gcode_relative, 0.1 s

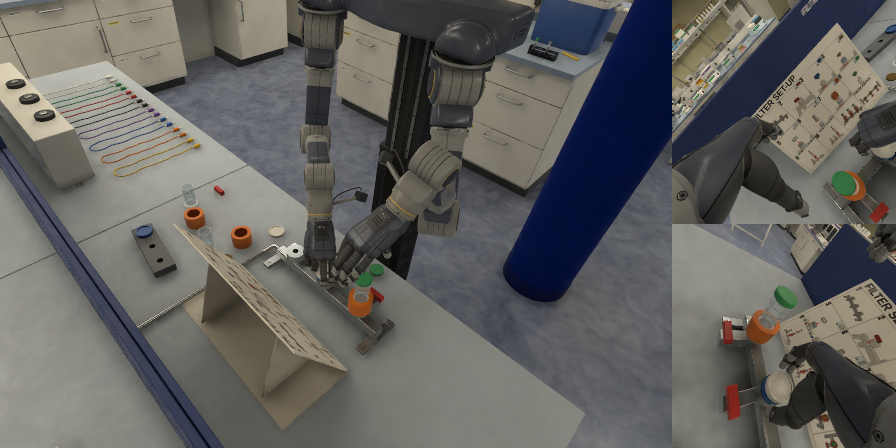R 391 149 101, 0 0 -100, 64 77 0, 56, tips 15 11 124, 23 83 125, 6 82 125, -10 40 62, -22 40 57. L 443 300 292, 0 0 -100, -96 28 0, 96, tips 15 12 123, 21 -106 124, 4 -106 125, -13 -107 122, -28 -104 102. Base. Camera 874 627 895, -53 -50 -68, -71 70 4

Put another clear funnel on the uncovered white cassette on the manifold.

T1 G91 G1 X0.5 Y0.0 Z1.2 A0.0 B0.0 C0.0 S56.8
